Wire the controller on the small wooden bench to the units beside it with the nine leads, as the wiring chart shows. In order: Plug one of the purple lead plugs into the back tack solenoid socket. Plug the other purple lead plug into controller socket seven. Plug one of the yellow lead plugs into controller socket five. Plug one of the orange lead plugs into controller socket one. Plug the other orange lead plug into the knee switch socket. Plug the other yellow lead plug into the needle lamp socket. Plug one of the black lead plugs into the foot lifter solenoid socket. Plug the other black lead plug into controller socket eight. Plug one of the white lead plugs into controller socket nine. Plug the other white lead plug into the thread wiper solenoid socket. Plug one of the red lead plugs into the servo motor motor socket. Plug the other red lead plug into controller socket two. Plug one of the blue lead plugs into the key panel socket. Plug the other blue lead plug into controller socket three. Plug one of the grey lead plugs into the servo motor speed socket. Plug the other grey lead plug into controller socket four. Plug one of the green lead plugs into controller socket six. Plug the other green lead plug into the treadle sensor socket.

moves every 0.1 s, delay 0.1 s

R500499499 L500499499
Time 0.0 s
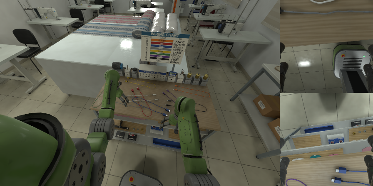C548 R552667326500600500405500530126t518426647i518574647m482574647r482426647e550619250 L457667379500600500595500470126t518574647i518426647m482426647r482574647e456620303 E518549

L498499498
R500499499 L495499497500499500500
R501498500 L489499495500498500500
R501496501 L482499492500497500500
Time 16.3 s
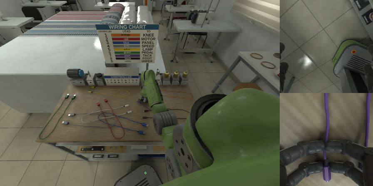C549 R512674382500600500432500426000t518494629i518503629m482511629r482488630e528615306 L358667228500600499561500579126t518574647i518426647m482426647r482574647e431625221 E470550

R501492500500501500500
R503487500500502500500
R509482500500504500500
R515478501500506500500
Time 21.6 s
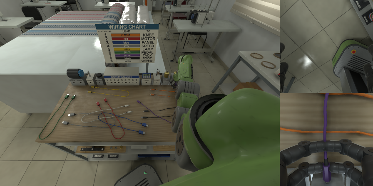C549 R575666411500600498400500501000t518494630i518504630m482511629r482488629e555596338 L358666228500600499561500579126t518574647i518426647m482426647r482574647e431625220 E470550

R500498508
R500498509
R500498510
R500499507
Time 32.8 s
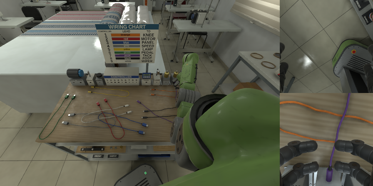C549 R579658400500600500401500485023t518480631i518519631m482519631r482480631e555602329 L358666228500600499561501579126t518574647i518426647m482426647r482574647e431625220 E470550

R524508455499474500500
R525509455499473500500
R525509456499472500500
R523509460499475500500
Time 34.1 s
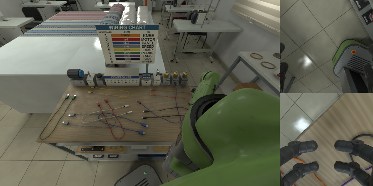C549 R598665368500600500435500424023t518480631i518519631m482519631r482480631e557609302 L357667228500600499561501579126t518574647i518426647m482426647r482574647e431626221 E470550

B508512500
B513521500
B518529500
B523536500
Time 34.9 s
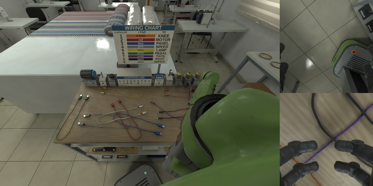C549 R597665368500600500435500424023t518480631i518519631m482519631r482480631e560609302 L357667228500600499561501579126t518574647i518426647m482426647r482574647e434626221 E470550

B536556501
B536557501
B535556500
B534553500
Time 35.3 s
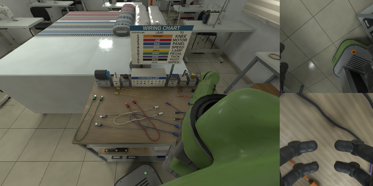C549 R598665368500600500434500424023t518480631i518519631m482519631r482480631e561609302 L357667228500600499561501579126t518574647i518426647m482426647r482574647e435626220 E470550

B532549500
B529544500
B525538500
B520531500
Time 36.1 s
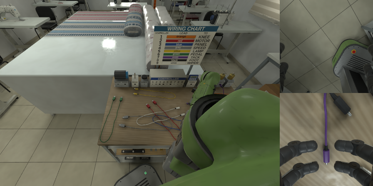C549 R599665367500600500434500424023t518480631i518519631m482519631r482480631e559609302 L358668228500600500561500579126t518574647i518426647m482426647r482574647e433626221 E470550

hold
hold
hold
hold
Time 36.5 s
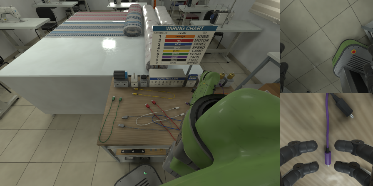C549 R597665368500600500434500424023t518480631i518519631m482519631r482480631e556609302 L357667228500600499561501579126t518574647i518426647m482426647r482574647e430626221 E470550

hold
hold
hold
R501504499
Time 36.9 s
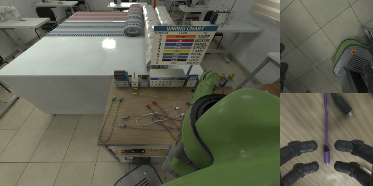C549 R598665368500600500435500424023t518480631i518519631m482519631r482480631e557609302 L358668228500600499561500579126t518574647i518426647m482426647r482574647e431626221 E470550

R501508498
R500513498
R500516498
R500516498
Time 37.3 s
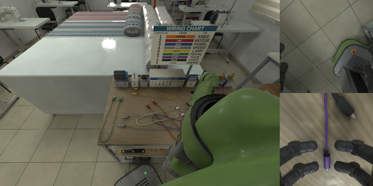C549 R598670367500600500434500424023t518480631i518519631m482519631r482480631e557611302 L357667228500600499561501579126t518574647i518426647m482426647r482574647e431626221 E470550

R500513499
R500508499
R500504499
hold
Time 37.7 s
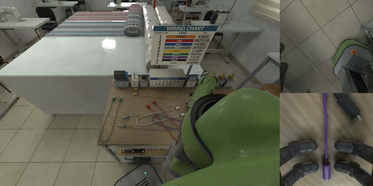C549 R598675367500600500435500424023t518480631i518519631m482519631r482480631e557614302 L357667228500600499561501579126t518574647i518426647m482426647r482574647e431626221 E470550

hold
Rt500504500i500495500m500495500r500505500
hold
Rt500504500i500495500m500495500r500505500
Rt500503500i500495500m500495500r500505500
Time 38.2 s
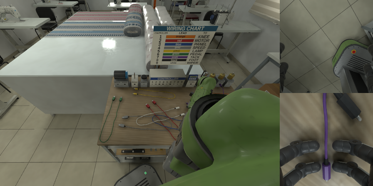C549 R598675367500600500435500424016t518484631i518515631m482515631r482484631e557614302 L357667228500600499561500579126t518574647i518426647m482426647r482574647e431626221 E470550

Rt500503500i500495500m500495500r500505500
Rt500503500i500495500m500495500r500505500
Rt500504500i500495500m500501500r500499500
Rt500504500i500495500r500499499
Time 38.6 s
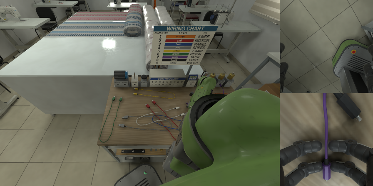C549 R598675367500600500435500424007t518487631i518510631m482512631r482487631e557614302 L357667228500600499561500579126t518574647i518426647m482426647r482574647e431626221 E470550

Rt500504500i500495500m500501499
Rt500504500i500495500
Rt500504500i500495500
Rt500505500i500494500
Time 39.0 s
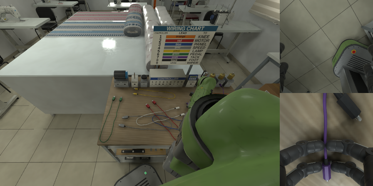C549 R598675367500600500434500424000t519491631i518507631m482514630r482486630e557614302 L357667228500600499561500579126t518574647i518426647m482426647r482574647e431626221 E470550

Rt500503498i500495497m500496498r500504498
Rt500509492i500485489m500486492r500514492
Rt500516487i500477480m500477485r500523485
Rt500517487i500475479m500476484r500524484
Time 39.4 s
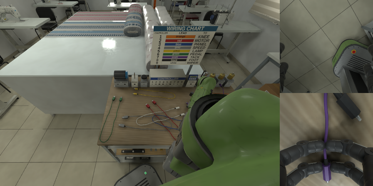C549 R598675367500600500435500424000t519492630i518505630m482511629r482488629e557614302 L357667228500600499561500579126t518574647i518426647m482426647r482574647e431626221 E470550

R501499499i500475481
R501496499m500478485
R500492500500501500500i500476482
R498488501500502500500
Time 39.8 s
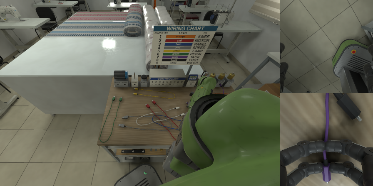C549 R598674367500600500434500425000t519494629i518503629m482510628r482488629e557614302 L357667228500600499561501579126t518574647i518426647m482426647r482574647e431626221 E470550

R495484503500503500500
R492479507500506500500
R487477513500511500500
R481480518500516500500
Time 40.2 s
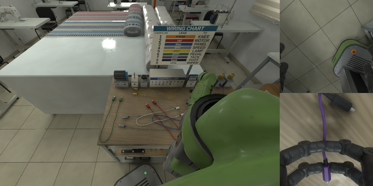C549 R595666370500600500429500430000t519494629i518503629m482510628r482488629e556611303 L357667228500600499561501579126t518574647i518426647m482426647r482574647e431626221 E470550

R477485521500521501500
R474489525500526501500
R472493527500528500500
R471495527500529500500
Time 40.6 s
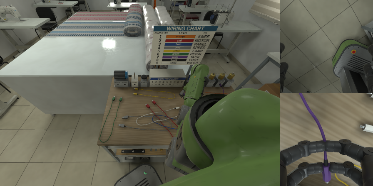C549 R584661380500600500409500458000t519494629i518503629m482510628r482488629e554609309 L357667228500600499561501579126t518574647i518426647m482426647r482574647e431626221 E470550

R474499527500527500500
R479503526500522500500
R485507524501515501500
R492510522501509501500
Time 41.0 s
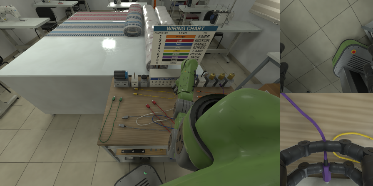C549 R574661392500600499400500494000t519494629i518503629m482510628r482488629e552609319 L358667228500600499561500579126t518574647i518426647m482426647r482574647e431626220 E470550

R497511518501504500500
R499509514
R500505509
R501502505
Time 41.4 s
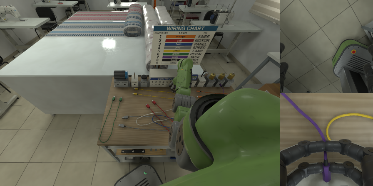C549 R572666400500600499400500500000t519494629i518503629m482510628r482488629e552608326 L358667228500600499561501579126t518574647i518426647m482426647r482574647e431626220 E470550

hold
hold
R500499499
hold
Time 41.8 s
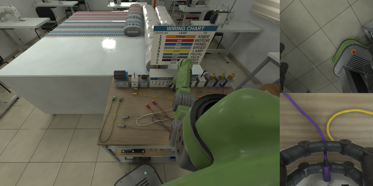C549 R572666401500600499400500500000t519494629i518503629m482510628r482488629e552607327 L358667228500600499561501579126t518574647i518426647m482426647r482574647e431626220 E470550

hold
hold
R499500500499501500500
R498500502498501500500
R498500504498501500500
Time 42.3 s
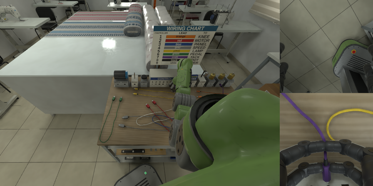C549 R572667401500600499400500500000t519494629i518503629m482510628r482488629e552607328 L358667228500600499561501579126t518574647i518426647m482426647r482574647e431626220 E470550

R499499506498501500500
R499499506
R500499506
R500499505
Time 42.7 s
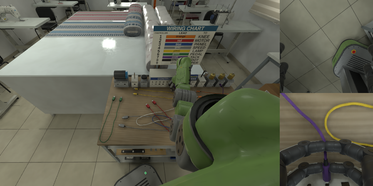C549 R571667404500600496400500501000t519494629i518503629m482510628r482488629e552604332 L358667228500600499561501579126t518574647i518426647m482426647r482574647e431626220 E470550

R500498505
R500498505t500515489
R500498506500500500500
R500499507
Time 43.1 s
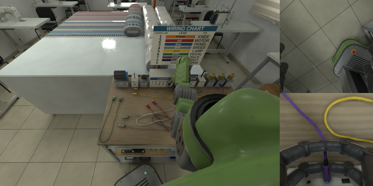C549 R571667407500600496400500501000t519494629i518503629m482510628r482488629e553602335 L358667228500600500561500579126t518574647i518426647m482426647r482574647e431626221 E470550

R500499509
R500498509
R500498507
hold
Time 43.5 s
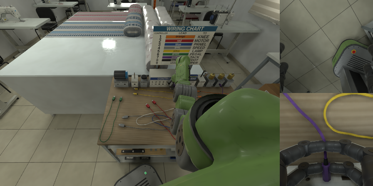C549 R571667409499600495400499502000t519494630i518503629m482510628r482488629e553600337 L357668229500600500561500579126t518574647i518426647m482426647r482574647e431626221 E470550

hold
R500499504
R500499501
R500499498m500478485
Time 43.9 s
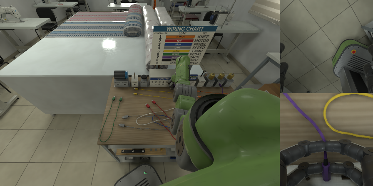C549 R571667409499600496400500502000t519494630i518503629m482510628r482488629e553601337 L357667229500600500561500579126t518574647i518426647m482426647r482574647e431626222 E470550

R500499497
R500499497
hold
hold
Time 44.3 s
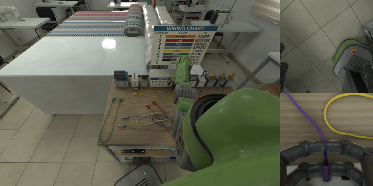C549 R572667407500600496400500501000t519494630i518503629m482510628r482488629e553602334 L357667228500600499561501579126t518574647i518426647m482426647r482574647e431626220 E470550

Rt500513490i500480484m500480487r500521487
Rt500503496i500493493m500491495r500511494
Rt500492500i500510500m500504501r500498500
Rt500487502i500516501m500509502r500493502
Rt500487502i500518502m500510502r500492502
Rt500489502i500512502r500492502
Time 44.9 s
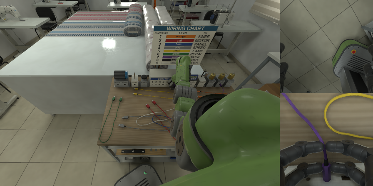C549 R572667407500600496400500501006t519487629i518510629m482514629r482486629e553602335 L358667228500600499561501579126t518574647i518426647m482426647r482574647e431626220 E470550

Rt500497500i500504501m500503501r500497501
Rt500501500
R500498499i500499500m500499500r500501500
R500495499
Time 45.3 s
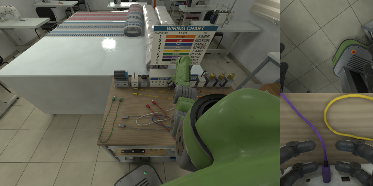C549 R572667407500600495400500501026t519479631i518520631m482520631r482479631e553602335 L358667228500600499561501579126t518574647i518426647m482426647r482574647e431626220 E470550

R500491498
R500486496501500500500
R496483491501498500500
R490482487501495500500e494499487 Le500501500
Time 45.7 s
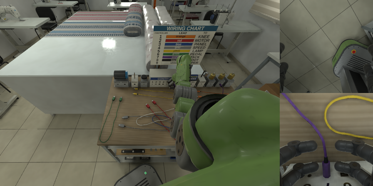C549 R572663406500600496400500501024t519480631i518520631m482520631r482480631e553601334 L358667228500600499561501579126t518574647i518426647m482426647r482574647e431626220 E470550

R482485486501490500500
R471490486500483500500
R461495488500477500500
R455497492500474500500
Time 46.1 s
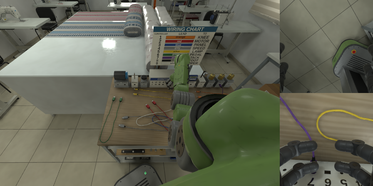C549 R564658401500600498401500486024t519480631i518520631m482520631r482480631e548604327 L357668228500600499561501579126t518574647i518426647m482426647r482574647e431627221 E470550

R451499494500472500500
R451500495500472501500
R451500495500472501500
R452499496500472501500
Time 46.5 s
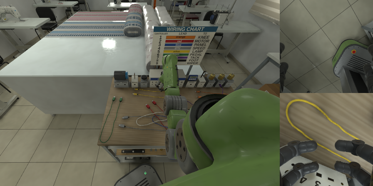C549 R543658398501600499415500447024t519480631i518520631m482520631r482480631e539605322 L358668228500600499561501579126t518574647i518426647m482426647r482574647e431627220 E470550

R452499496500472501500
R452499496500472501500
R451500497500472501500
R452499498501473501500
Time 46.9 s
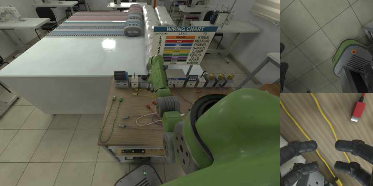C549 R522658397501600499445500416024t519480631i518520631m482520631r482480631e530605321 L358668228500600499561501579126t518574647i518426647m482426647r482574647e431627220 E470550

R455502497501475501500
R461505497500478501500
R470510498500484501500
R481514499501489501500
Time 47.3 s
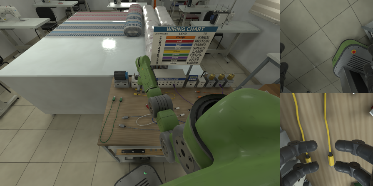C549 R502659396500600500481500402024t519480631i518520631m482520631r482480631e522604322 L358668228500600499561500579126t518574647i518426647m482426647r482574647e432627220 E470550

R490514499501494501500
R497511499
R500507499500500500500
hold
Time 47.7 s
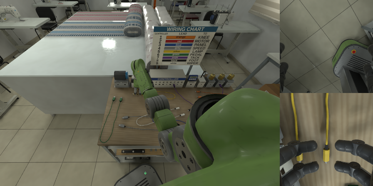C549 R496665396500600500492500400024t519480631i518520631m482520631r482480631e519606322 L358668228500600499561500579126t518574647i518426647m482426647r482574647e432627220 E470550

hold
hold
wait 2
R502500500
hold
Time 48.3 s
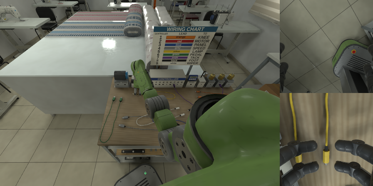C549 R496666396500600500491500400024t519480631i518520631m482520631r482480631e519606322 L358668228500600499561500579126t518574647i518426647m482426647r482574647e431627220 E470550

R502499499
hold
hold
R501503499500501500500
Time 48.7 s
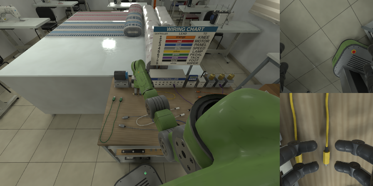C549 R496666396500600500491500400024t519480631i518520631m482520631r482480631e519606322 L358668228500600499561500579126t518574647i518426647m482426647r482574647e431627220 E470550

R501508499500502500500
R501513499500503500500
R501516499500504500500
R501516499
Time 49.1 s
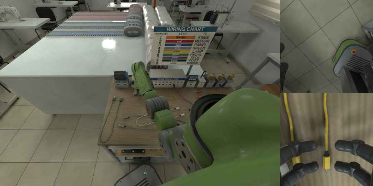C549 R497670396500600500488500401024t519480631i518520631m482520631r482480631e519608322 L358668228500600499561500579126t518574647i518426647m482426647r482574647e431627220 E470550

R501513498
R501508498501501501500
R500504499
R500501500500500500500
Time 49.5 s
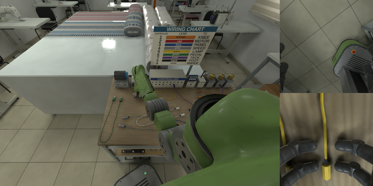C549 R497676396500600500485500401024t519480631i518520631m482520631r482480631e520611322 L358668228500600499561500579126t518574647i518426647m482426647r482574647e431627220 E470550

hold
R501500499
hold
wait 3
Rr500500499
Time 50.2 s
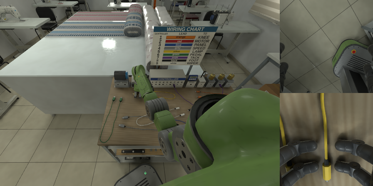C549 R497676396500600500486500401023t519480631i518520631m482520631r482481630e520611322 L358668228500600499561500579126t518574647i518426647m482426647r482574647e431627220 E470550

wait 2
R501500499t500505500i500495500m500495500r500505500
Rr500504501
Ri500495500m500495500r500504501
Rt500503500i500495500m500495500r500505500
Rt500503500i500495500m500495500r500505500
